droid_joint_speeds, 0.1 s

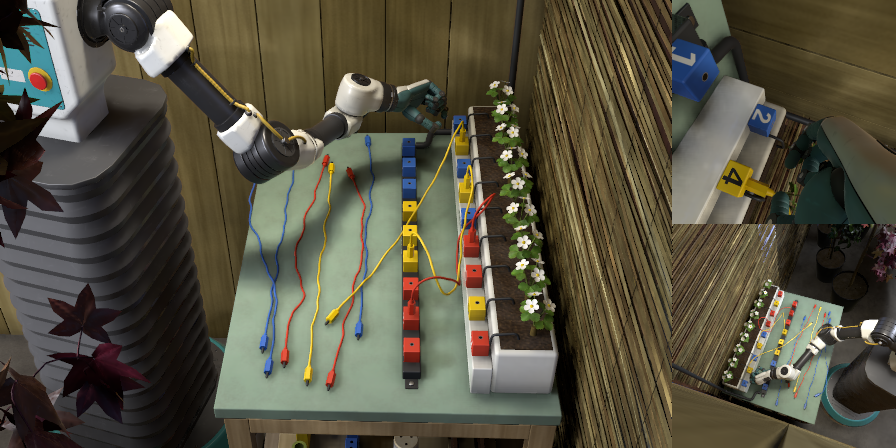R joints -3 39 76 -34 -45 15, 407 -655 136, -9 -90 -43, 100 -9 -1, 13, tips 16 27 107, 18 67 107, 7 43 71, -10 40 62, -22 39 56. Torso joints 439. Base. Camera -1200 -974 1242, 71 26 -65, 31 -95 -4

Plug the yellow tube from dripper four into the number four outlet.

[-0.25, -0.06, 0.96, 0.85, -0.77, -0.75, 0.86, 0.000, 0.000, 0.000, 0.000, 0.000, 0.000, 0.000, 0.000, 0.000, 0.001, -0.001, 0.014, 0.000, 0.000, 0.000, 0.000, 0.000, 0.000, 0.00]
